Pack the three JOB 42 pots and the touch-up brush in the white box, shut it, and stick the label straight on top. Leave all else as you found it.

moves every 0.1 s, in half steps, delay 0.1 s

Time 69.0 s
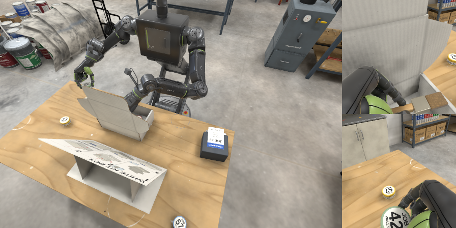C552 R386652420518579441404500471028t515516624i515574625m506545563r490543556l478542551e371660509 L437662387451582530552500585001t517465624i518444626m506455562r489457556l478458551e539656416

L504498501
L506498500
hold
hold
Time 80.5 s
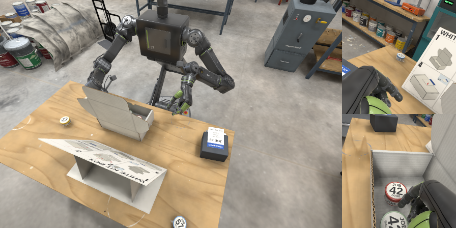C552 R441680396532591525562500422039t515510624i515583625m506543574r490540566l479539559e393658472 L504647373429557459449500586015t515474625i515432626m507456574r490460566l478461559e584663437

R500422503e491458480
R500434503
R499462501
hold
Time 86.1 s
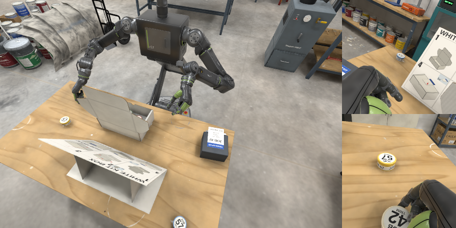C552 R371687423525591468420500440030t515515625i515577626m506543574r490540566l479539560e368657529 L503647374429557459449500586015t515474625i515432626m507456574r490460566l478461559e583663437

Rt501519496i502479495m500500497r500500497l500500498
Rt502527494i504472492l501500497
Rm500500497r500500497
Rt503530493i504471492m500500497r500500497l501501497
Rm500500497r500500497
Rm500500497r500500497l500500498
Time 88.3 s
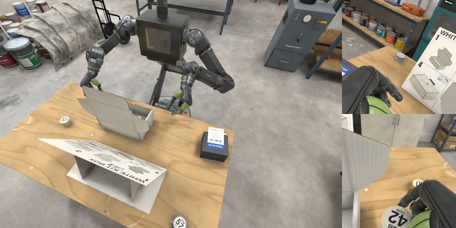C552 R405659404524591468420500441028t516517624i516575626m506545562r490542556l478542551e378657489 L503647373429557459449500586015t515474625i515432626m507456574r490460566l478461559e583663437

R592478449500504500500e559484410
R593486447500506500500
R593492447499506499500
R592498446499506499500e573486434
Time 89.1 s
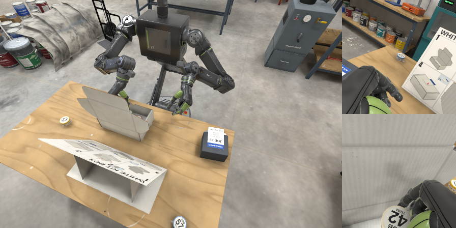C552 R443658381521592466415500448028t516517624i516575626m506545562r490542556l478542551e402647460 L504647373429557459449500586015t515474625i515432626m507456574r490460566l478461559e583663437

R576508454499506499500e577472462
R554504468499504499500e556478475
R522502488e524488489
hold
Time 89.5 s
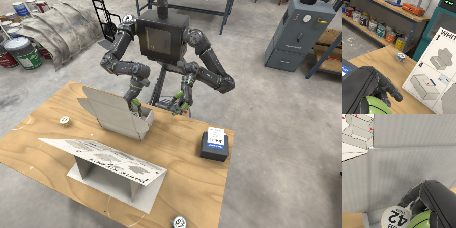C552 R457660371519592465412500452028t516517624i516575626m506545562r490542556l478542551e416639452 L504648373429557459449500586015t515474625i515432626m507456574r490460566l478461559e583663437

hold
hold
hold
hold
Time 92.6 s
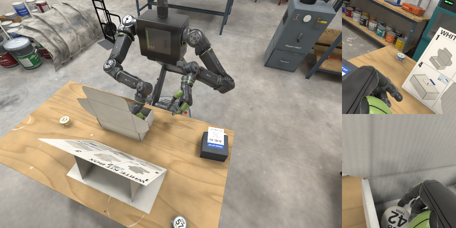C552 R457686371520591465412500452040t515509625i515583626m506544570r490540562l478540555e416650456 L504647373429557459449500586015t515474625i515432626m507456574r490460566l478461559e583663437

Rt500501500m500499504r500500502
Rr500500502
Rr500500502l500500502
R499484501m500500501r500500502e500488494
R499458501e495474490
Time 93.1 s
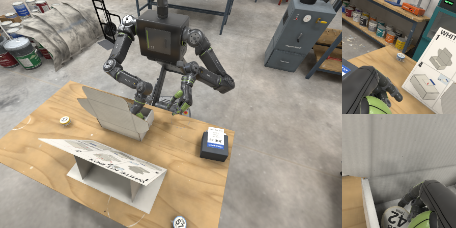C552 R457686371520591465412500452038t515510625i515583626m506543574r490540564l479538558e416650456 L504647373429557459449500586015t515474625i515432626m507456574r490460566l478461559e583663437

R497432503l500501501
R499418504
R500418503
R500426503
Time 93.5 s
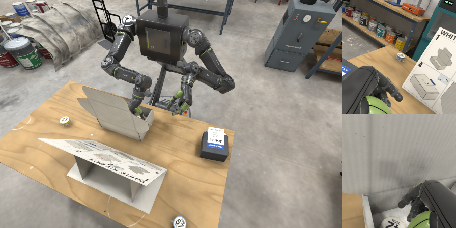C552 R457671372520591464412500452038t515510625i515583626m506543574r490540566l478539560e415642453 L504647373429557459449500586015t515474625i515432626m507456574r490460566l478461559e583663437

R499448501
R499476501
hold
hold
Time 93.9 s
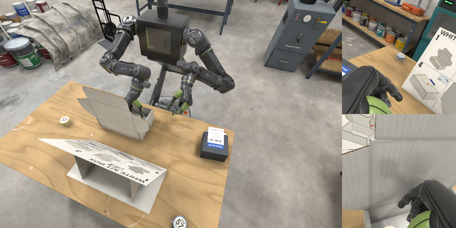C552 R457662371520591465412500452038t515510625i515583626m506543574r490540566l478539560e415638452 L504647373429557459449500586015t515474625i515432626m507456574r490460566l478461559e583663437

hold
Lt500503500i500495500m499500504r500500501
Lt500515502i500483502m499499520r500501514l501502505
Lt500528501i502475501m497478542r499489539l501500526
Lt500532498i505472498m496445544r497454552l497476545
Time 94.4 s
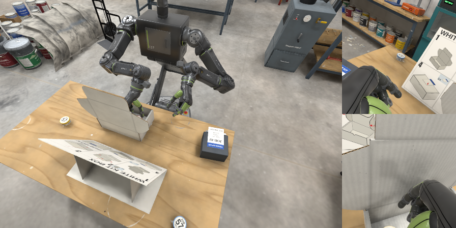C552 R457662371520591465412500452038t515510625i515583626m506543574r490540566l478539560e415638452 L504647373429557459449500586041t515490627i515415628m505453599r490461585l480464569e583663437

Lt500522496i506480496m498448526r498439537l492441537
Li504489497m501466506r499453513l493439514
Lm501483500r500476500l496462496
Lm501491500r500489499l500487494
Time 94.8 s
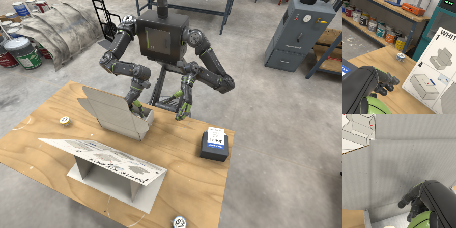C552 R457662371520591465412500452038t515510625i515583626m506543574r490540566l478539560e415638452 L504647373429557459449500586096t514511623i521398625m504401625r487402623l472403606e583663437

Ll500496497
hold
R500494506 Ll500500501
R506480522e496490499 Ll501501501
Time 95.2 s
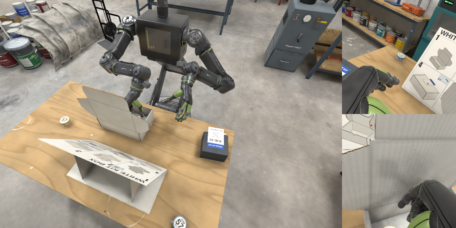C552 R457662372520591465412500452038t515510625i515583626m506543574r490540566l478539560e415638452 L504647373429557459449500586096t515512623i521398625m504394626r487394622l472396602e583663437

R514464541e490482499
R516458550e486470498 Ll500499500
R514460546e487462496
R508474529e493468496
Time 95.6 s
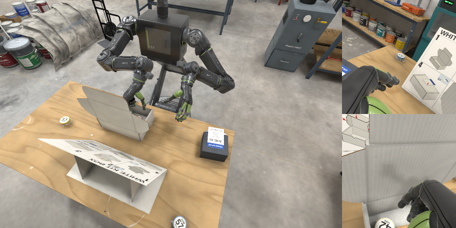C552 R460655380520591464412500452038t515510625i515583626m506543574r490540566l478539560e413635452 L504647373429557459449500586096t515512623i521398625m504394626r487394622l472396602e583663437

Re499488499
hold
hold
hold
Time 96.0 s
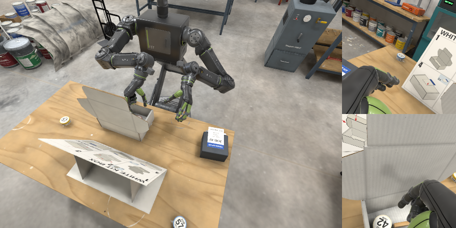C552 R461653382520591464412500452038t515510625i515583626m506543574r490540566l478539560e412631452 L504647373429557459449500586096t515512623i521398625m504394626r487394622l472397603e583663437

Rt500498500i501504500m500500504r500500501
Rt500491501i502511501m499503521r500498512l501498505
Rt500483500i504514500m498525542r498512541l501500525
Rt500482498i505517498m498549542r495539553l497524545
Rt500488498m499556526r497564538l492559537
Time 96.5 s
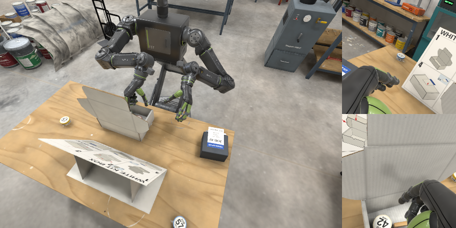C552 R461653382520591465412500452056t515500625i517594626m505548600r490538585l480536570e412631452 L504647373429557459449500586096t515512623i521398625m504394626r487394622l472397603e583663437

Rm500533508r500547515l493561514
Rm500517500r502524500l497535497
Rr501512498l500511495
Rr500508498l500505497
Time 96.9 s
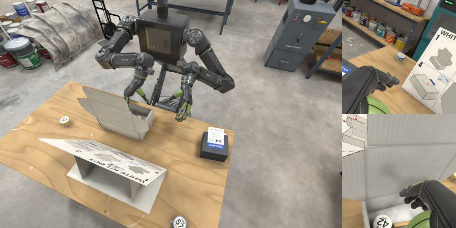C552 R461653382520591465412500452096t515488623i521606624m504602626r488599624l472599605e412631452 L504647373429557459449500586096t515512623i521398625m504394626r487394622l472397603e583663437

R496494504t500510501i500495501m500494500r500497499l500497501 L497496500500502500500t500495502i500503500m500506500r500505500l500505503
R479468511500494500500t500516501i500488501m500488500r500489499l500494503e475468504 L487496485500514500500t500488502i500510500m500512500r500511500l500510505
R460440517501486501500t500514501i500486501m500488500r500489500e442436515 L476494470500526500500m500511500r500511500l500510505
R446422523501482501500t500512500i501488500m500488500r500489500l500488504e429412526 L472490466499530499500t500489500i501506498m500511499r500511500l500511503e504490493
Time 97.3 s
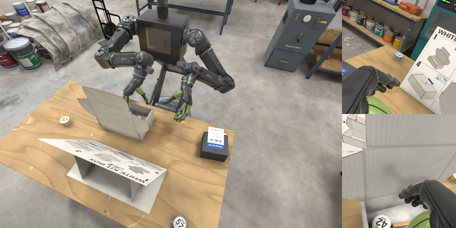C552 R458649383521591465414500449080t515501624i520596626m504596625r488597622l472597606e406624453 L502648371426558464456499590085t515505625i520407627m504403626r487402622l472405607e584662436

R440414526501480501500t500513500i500489500m500488500r500488500l500479503e429416535 L470488464499530499500i501507499m500512500r500511500l500511502e495484482
R437410526501480501500t500513500i500489500m500488500r500489500e438438537 L472490463500532500500i500511500m500512500r500511500l500513500e494482478
R439410525501480501500t500511500i500489500m500488500r500488500l500489500e448456539 L472492463500532500500t500496498i500513500m500512500r500511500l500512500e488482475
R439408525501480501500t500508500i500489500m500488500r500488500 L473490461499532501500t500490500i500512500m500512500r500512500l500504500
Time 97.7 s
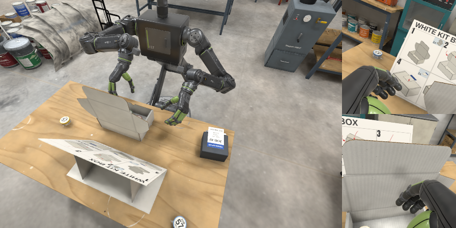C552 R447633388524592469421500438054t515514625i521583626m504583625r488584622l472577609e394612459 L496646364421558480476500597065t515496625i521415625m504416625r487415622l472419609e582659433

R439408525501480501500t500508498i500495499m500498499r500493500l500501500 L470490461499532501500t500488500i500505500m500505500r500507500l500503500
R439410525501480501500t500501500i500496500m500496500r500496500l501500500 L470490461500530500500t500488500i500505500m500505500r500506499
R438410522501480501500t501508498i500494499m500496499r500498500 L469490463500530500500t500498500i500501500m500501500
R438410513501476501500t502520495i500487498m500492499l500499500 L469490463499530499500t501492499i500507499m500505499
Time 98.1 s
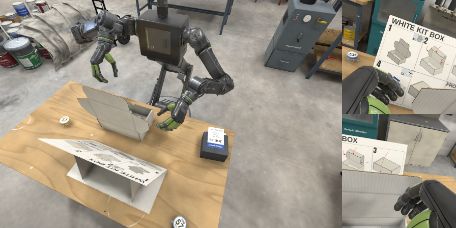C552 R434613393527593474432500427036t515523624i521573625m504574625r488573622l472575609e385604468 L489645356418557500500499600043t515484624i521426625m504426625r487426622l472425609e577655426

R445418498501472501500t500503500i500498500m500499500 L472490466497528500500t500496500i500501500m500502500r500501500
R469452463501472501500t499491502i500505501m500502501 L482492481499518501500i500501500m500501500
R499490428501472501500 Lt501486497i500506499m500503499
R524524413501476501500 Lt500499500i500499500m500499500
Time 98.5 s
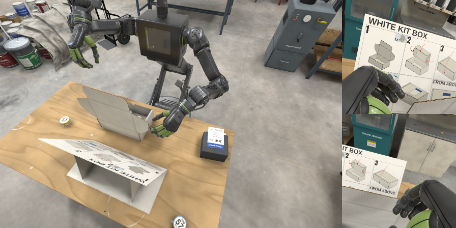C552 R423597391531593482447501415025t515529623i521568625m504570625r488572622l472574609e384598471 L483643350420557516520500598034t515478624i521430625m504429625r487428621l472426609e568652420

R535542413500482503500e555508456
R537546420500486503500e557508460 Lm500498501
R532540434499490501500
R519526463
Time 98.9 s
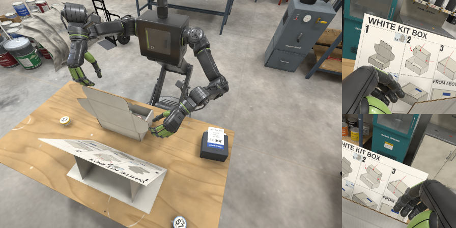C552 R429604372532594489462502408034t515523624i521571625m504571625r488572622l472574609e395599461 L484644350420557516520500598033t515477624i521429625m504428625r487428621l472426609e568652420

hold
hold
R499498504500500500500
hold
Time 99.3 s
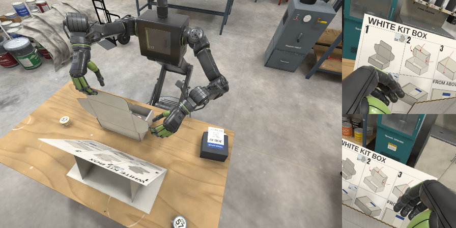C552 R431607367532594489463501407034t515523624i521571625m504571625r488572622l472574609e399600459 L483644350420557516520500598034t515477624i521429625m504428625r487428621l472426609e568652420

hold
hold
hold
hold
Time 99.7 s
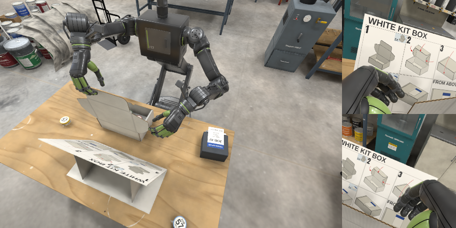C552 R431608367532594489464502407034t515523624i521571625m504571625r488572622l472574609e400600458 L484644350420557516520500598034t515477624i521429625m504428625r487428621l472426609e568652420

L496496504
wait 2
L499498504
hold
R500498503
Re511520491
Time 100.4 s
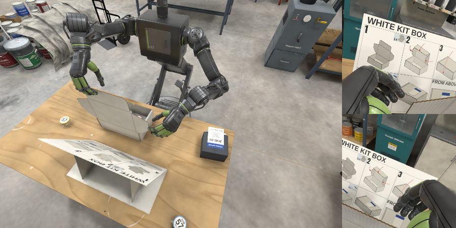C552 R431608367532594489464502407034t515523624i521571625m504571625r488572622l472574609e400600458 L483644350420557516520500598034t515477624i521429625m504428625r487428621l472426609e568652420

Re519536482
R497498503e523536481
Re526534484
Re526534484
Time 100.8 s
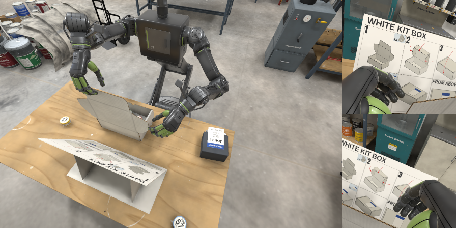C552 R432607367532594489464502407034t515523624i521571625m504571625r488572622l472574609e403605455 L483643350420557516520500598034t515477624i521429625m504428625r487428621l472426609e568652420

R497498503e531528485
R497496503497500500500e538536480
Re539532482
R497498503e539522485
